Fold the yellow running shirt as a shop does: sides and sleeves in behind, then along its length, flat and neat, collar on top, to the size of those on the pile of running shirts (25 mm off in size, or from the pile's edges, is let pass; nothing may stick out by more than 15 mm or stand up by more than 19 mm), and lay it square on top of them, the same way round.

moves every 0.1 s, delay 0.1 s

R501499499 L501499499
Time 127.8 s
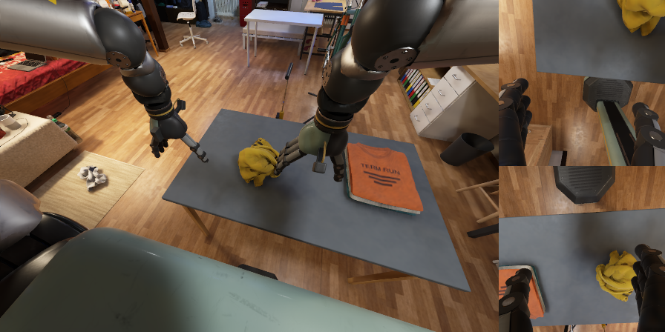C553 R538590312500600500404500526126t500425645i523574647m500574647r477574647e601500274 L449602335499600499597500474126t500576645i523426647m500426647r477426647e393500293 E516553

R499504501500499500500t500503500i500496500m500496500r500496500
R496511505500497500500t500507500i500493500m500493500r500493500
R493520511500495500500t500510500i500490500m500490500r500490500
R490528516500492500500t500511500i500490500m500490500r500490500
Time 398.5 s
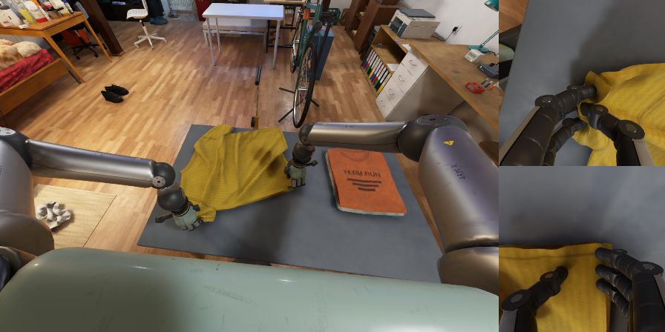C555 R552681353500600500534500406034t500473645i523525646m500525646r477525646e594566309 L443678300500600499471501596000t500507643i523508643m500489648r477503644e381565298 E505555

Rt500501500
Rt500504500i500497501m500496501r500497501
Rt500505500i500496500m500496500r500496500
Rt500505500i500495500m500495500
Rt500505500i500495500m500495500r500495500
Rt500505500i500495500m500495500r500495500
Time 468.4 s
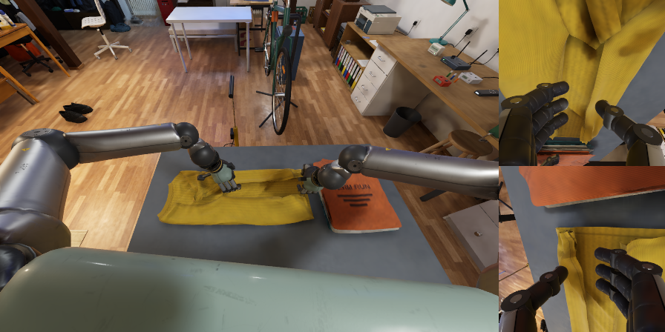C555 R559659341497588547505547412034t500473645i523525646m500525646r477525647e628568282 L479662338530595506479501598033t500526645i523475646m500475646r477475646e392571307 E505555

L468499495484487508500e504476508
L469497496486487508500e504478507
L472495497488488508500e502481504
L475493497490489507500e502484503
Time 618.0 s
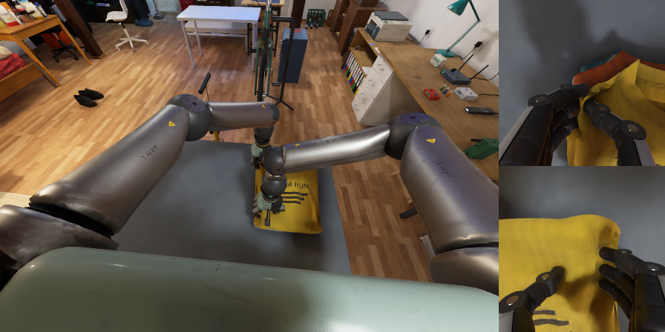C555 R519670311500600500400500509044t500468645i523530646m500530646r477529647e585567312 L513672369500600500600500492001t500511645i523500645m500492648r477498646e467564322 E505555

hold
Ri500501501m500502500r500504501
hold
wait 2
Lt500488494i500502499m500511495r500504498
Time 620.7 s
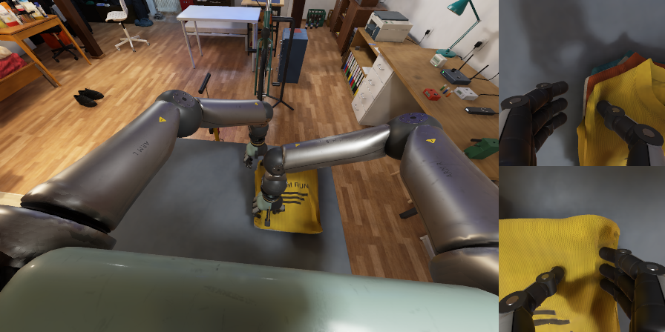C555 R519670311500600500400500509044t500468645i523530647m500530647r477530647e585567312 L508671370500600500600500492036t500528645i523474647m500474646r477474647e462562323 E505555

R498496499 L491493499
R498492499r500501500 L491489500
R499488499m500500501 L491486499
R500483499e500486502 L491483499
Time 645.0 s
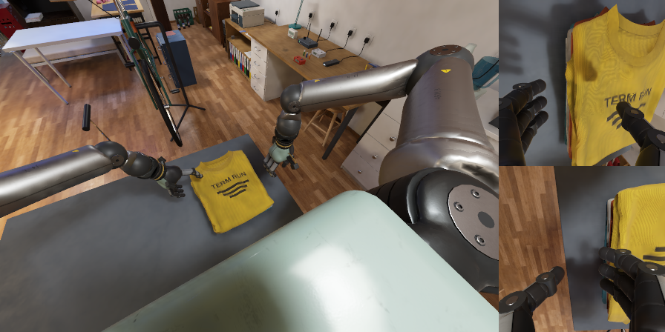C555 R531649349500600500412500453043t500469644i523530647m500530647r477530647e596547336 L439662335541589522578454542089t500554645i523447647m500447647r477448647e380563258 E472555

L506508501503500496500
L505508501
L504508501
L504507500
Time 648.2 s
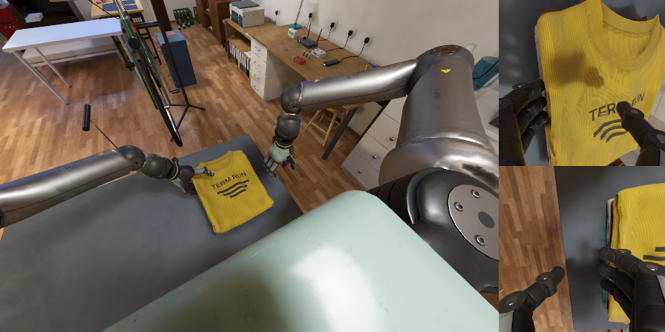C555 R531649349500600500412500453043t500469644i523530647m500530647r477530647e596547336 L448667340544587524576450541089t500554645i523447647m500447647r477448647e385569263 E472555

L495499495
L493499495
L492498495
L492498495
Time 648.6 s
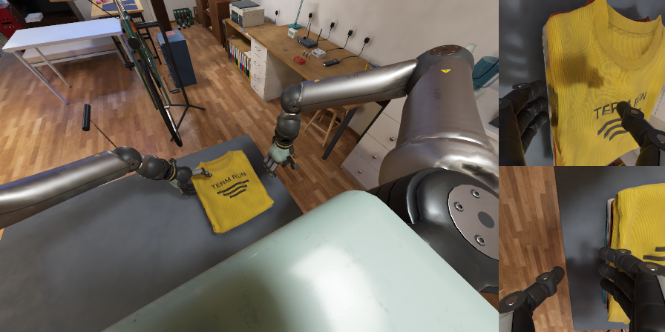C555 R531649349500600500412500453043t500469644i523530647m500530647r477530647e596547336 L446667339544587524576450541089t500554645i523447647m500447647r477448647e384569262 E472555

L492498495
L492497495
L492496495
L493496495
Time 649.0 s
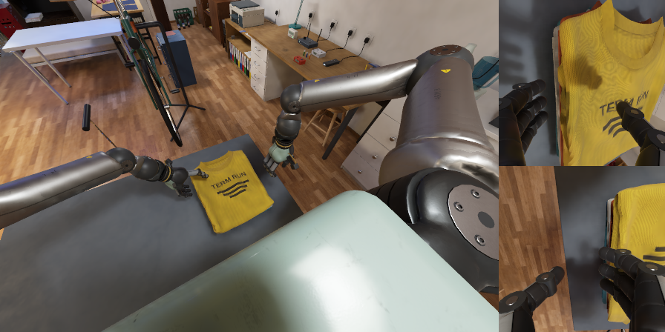C555 R531649349500600500412500453043t500469644i523530647m500530647r477530647e596547336 L442666337544587524576450541089t500554645i523447647m500447647r477448647e382568260 E472555

L495497495
L496498496
hold
hold
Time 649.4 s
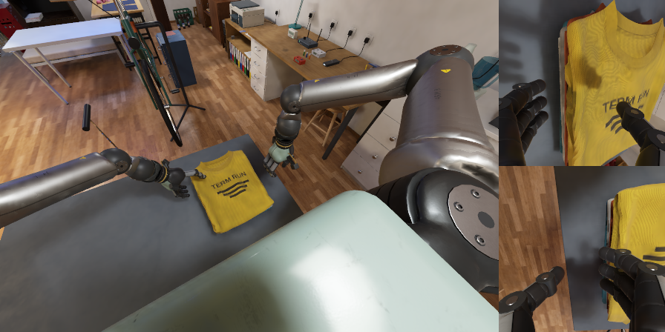C555 R531649349500600500412500453043t500469644i523530647m500530647r477530647e596547336 L440665336544587524576450541089t500554645i523447647m500447647r477448647e380567258 E472555

hold
L496496496499500502500
L493493494498500504500
L489489492497500505500
L487486489496500507500
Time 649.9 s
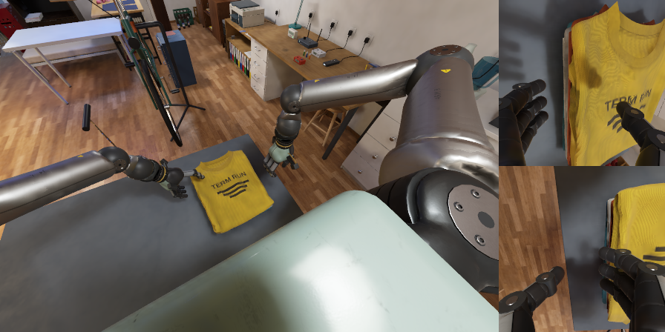C555 R531649349500600500412500453043t500469644i523530647m500530647r477530647e596547336 L439664335541588523578453542089t500554645i523447647m500447647r477448647e380565258 E472555

L486485488496500508500
L486485488496500508500
L485486488496500508500
L485487487496500507500
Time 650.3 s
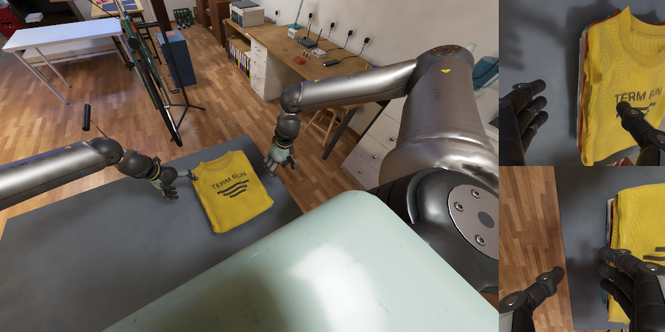C555 R531649349500600500412500453043t500469644i523530647m500530647r477530647e596547336 L432658330531593517582464545089t500554645i523447647m500447647r477448647e379558258 E472555

L486488486496500507500
L486487486496500507500e500483501
L485487487496500507500e502483502
L485488487496500507500
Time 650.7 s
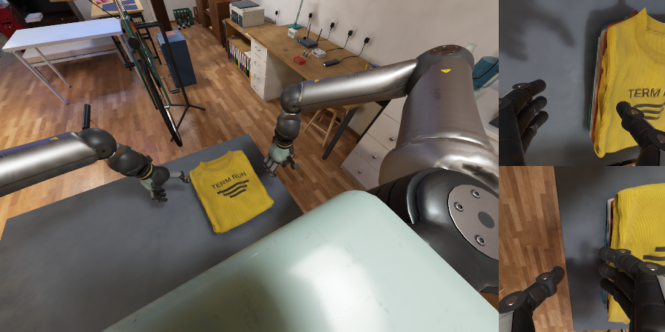C555 R531648349500600500412500453043t500469644i523530647m500530647r477530647e596547336 L426652325521597512585476546089t500554645i523447647m500447647r477448647e378551257 E472555

L488490489497500506500
L492494491498500504500
L496496495
hold
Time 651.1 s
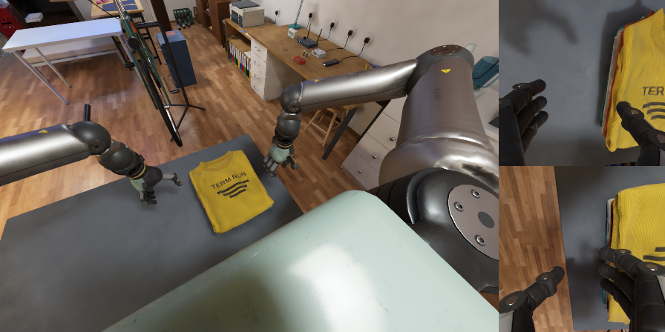C555 R531649349500600500412500453043t500469644i523530647m500530647r477530647e596547336 L421649320513599508587485547089t500554645i523447647m500447647r477448647e378546257 E472555

hold
hold
E508500
E530500
E562500
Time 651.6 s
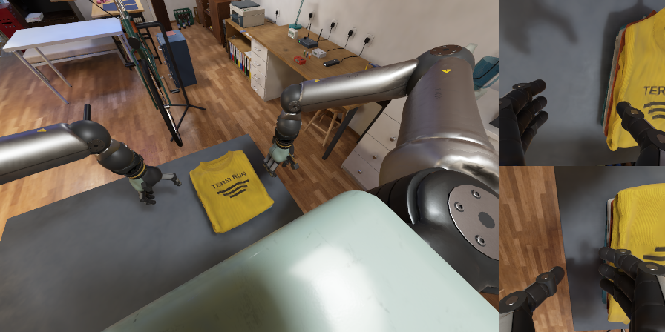C555 R532649349500600500412500453043t500469644i523530647m500530647r477530647e597547336 L421648321512599507587486547089t500554645i523447647m500447647r477448647e378546257 E472555

E595500
E620500
E634500
E633500
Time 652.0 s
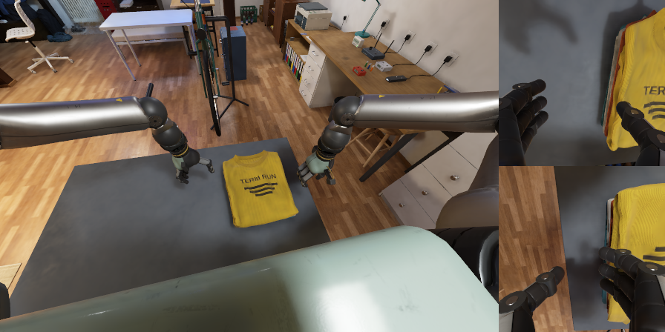C555 R571649332500600500401500486043t500469644i523530647m500530647r477530647e627547297 L457648343514599502598486514089t500554645i523447647m500447647r477448647e395546298 E492555

E618500
E590500
E555500
hold
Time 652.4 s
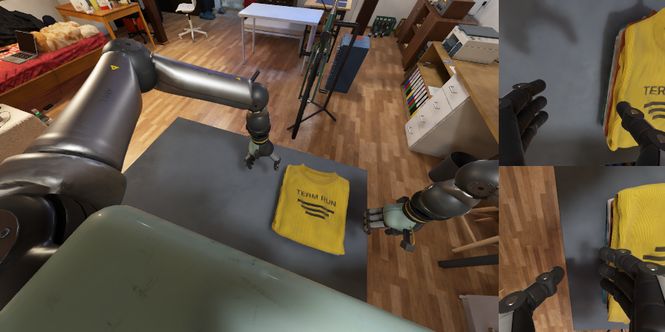C555 R612649283500600500408500538043t500469644i523530647m500530647r477530647e644547224 L520648350513599495592486462089t500554645i523447647m500447647r477448647e444546343 E523555

hold
hold
hold
hold
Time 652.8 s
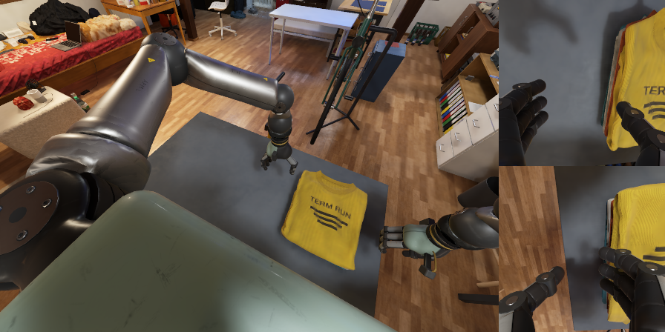C555 R617649273500600500412500547043t500469644i523530647m500530647r477530647e642547211 L531648348513599494588486454089t500554645i523447647m500447647r477448647e455546348 E528555

hold
R499500503 L502500499500500501500t500496500i500501500m500501500
R499500507 L506501497t500493500i500505500m500504500r500504500
R500501512 L510502496501500502500t500490500i500508500m500508500r500507500
R500502515 L513503495502500502500t500490500i500511500m500510500r500511500
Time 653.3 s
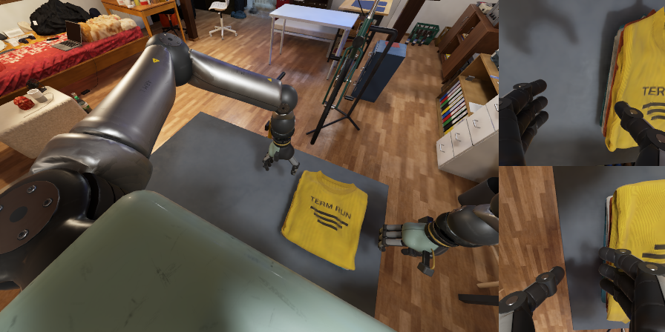C555 R617649275500600500412500547043t500469644i523530647m500530647r477530647e642547213 L533649348512599494588487454084t500550645i523449647m500449647r477449647e457546348 E528555

R499503516 L515503495502500502500i500512500m500511500r500511500
R499503516 L515502495501500502500t500495500i500512500m500511500r500511500
R499502516 L514502494501500502500t500496500i500512500m500512500r500511500
R499502515 L514502494502500502500t500495500i500512500m500512500r500511500
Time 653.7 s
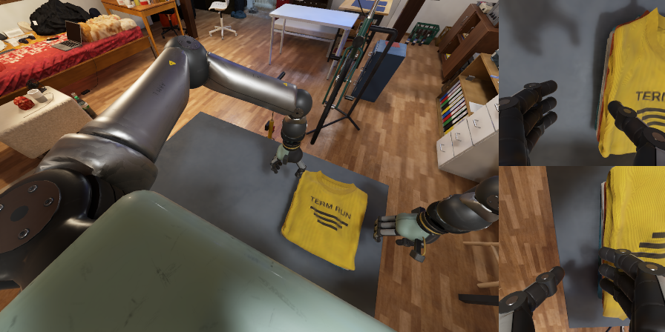C555 R617651282500600500412500547043t500469644i523530647m500530647r477530647e641547220 L540650346508600496588491454063t500543645i523462647m500461647r477462647e466547347 E528555

R499502515 L514502494502500502500t500492500i500506500m500511500r500511500
R499502516 L514503494501500503500t500490500i500505500m500505500r500506500
R499502516 L514503495501500503500t500488500i500504500m500504500r500505500
R499503517 L515503495502500502500t500497499m500503499r500503499
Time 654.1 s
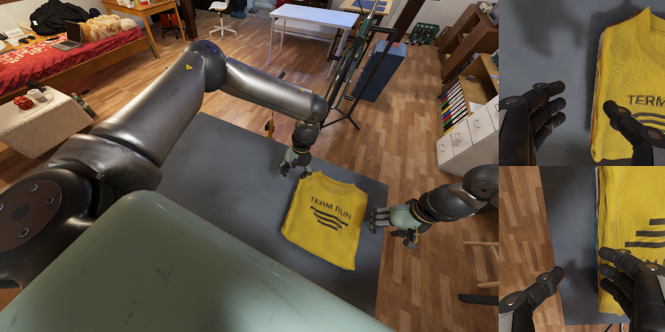C555 R617652289500600499412500547043t500469644i523530647m500530647r477530647e640548227 L547652343504600498589496454045t500535645i523471647m500472647r477472647e476547344 E528555

R500503516 L514503495502500502500t500499500i500501500m500502500r500502500
R499504515e494500519 L514504495502500502500t500498500i500501500
R499505513 L514505495t500497500i500502500m500501500r500501500
R499506512 L513506495t500492498i500504499m500504499r500504499
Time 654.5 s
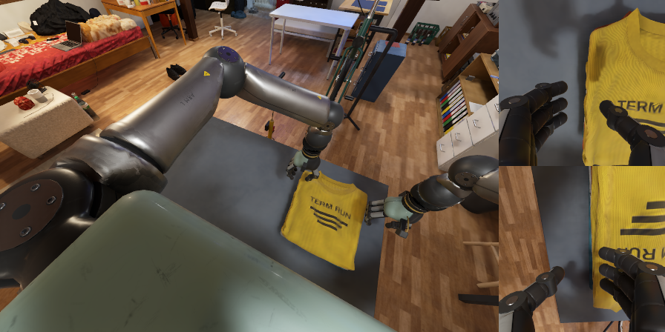C555 R617655297500600499412500547043t500469644i523530647m500530647r477530647e638549234 L554654342501600500589500454040t500531645i523473647m500474647r477474647e486549341 E528555

R499507511 L512508495500500500500t500498500i500501500m500500499r500500499
R498508510 L512508495t500498500i500499500m500499500r500499500
R499509508 L512509495
R499509508 L511509495
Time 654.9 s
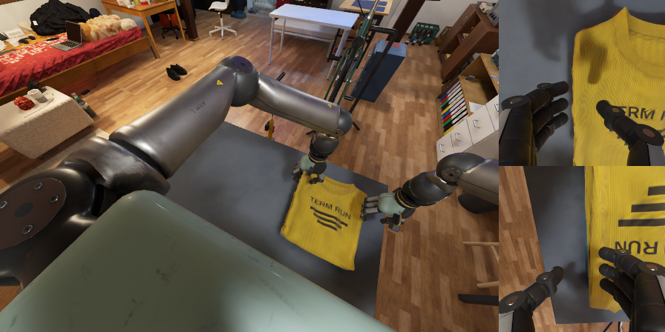C555 R617659301500600499412500547043t500469644i523530647m500530647r477530647e636550239 L560658340500600500589500454035t500528645i523475647m500475646r477475646e493552337 E528555

R499507507 L509507496
R499505505 L506505497
R498505502 L502506498
R498507500 L500508498
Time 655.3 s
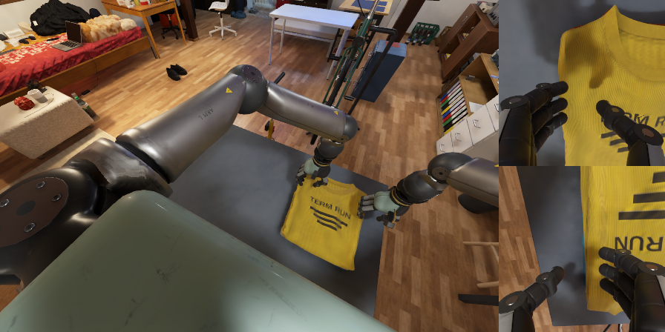C555 R617662304500600500412500547043t500469644i523530647m500530647r477530647e634553243 L564662338500600500589500454035t500527645i523474647m500474647r477474647e498556334 E528555

R499508499 L500508499
R499508499 L500508499
R499508499 L500508499
R499507499 L500508498
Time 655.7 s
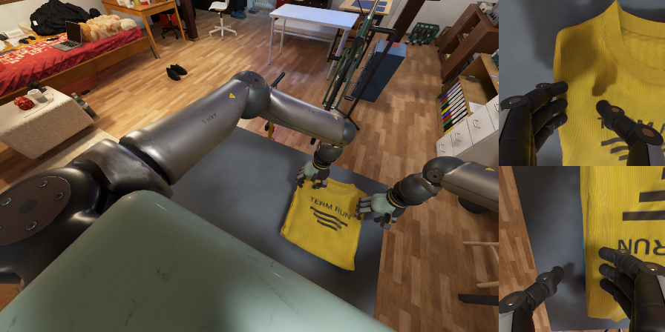C555 R617666304500600500412500547043t500469644i523530647m500530647r477530647e634555243 L564666338500600500589500454035t500527645i523474647m500474647r477474647e499558334 E528555

R500507499 L500508498
R500507499 L500508499
R499507499 L501508499
R500507499 L501507498
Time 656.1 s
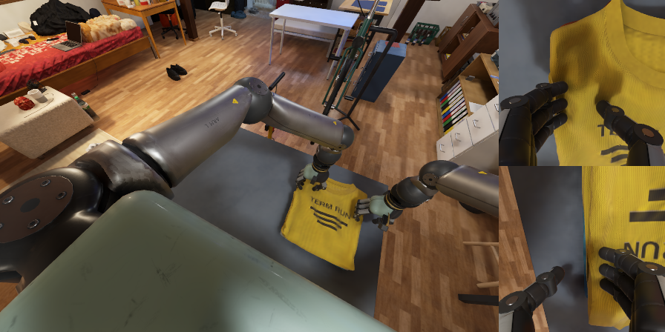C555 R618670304500600500412500547043t500469644i523530647m500530647r477530647e634557244 L565670338500600500589500454035t500527645i523474647m500474647r477474647e500560333 E528555

R500504499 L499504499
Ri500501500m500501500 L499501499
hold
hold
hold
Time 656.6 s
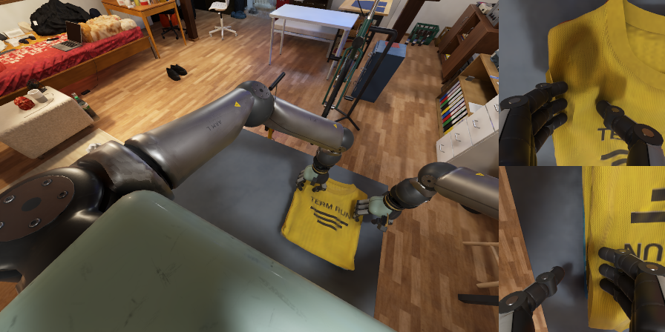C555 R618671304499600500412499547043t500469644i523530646m500530646r477530647e634558244 L566671338500600500589500454036t500527645i523474647m500474647r477474647e501562332 E528555

R499496499 L499495499
R499490499 L499489499
R499483498i500501500r500499500 L497483500r500499500
R499477497e502486497 L494478501
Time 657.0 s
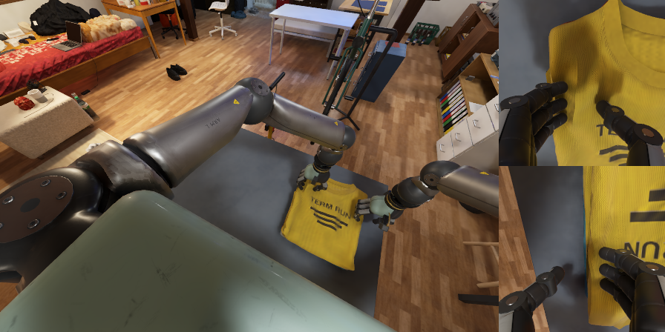C555 R618668304500600500411500547044t500469644i523530647m500530646r477530647e634557243 L565668337500600500589500453036t500527645i523474647m500474647r477474647e501560332 E528555

R500475495 L492475501
R500476493 L489477501r500501500
R502481489i500499500 L484481504r500501500
R503486485 L481487505
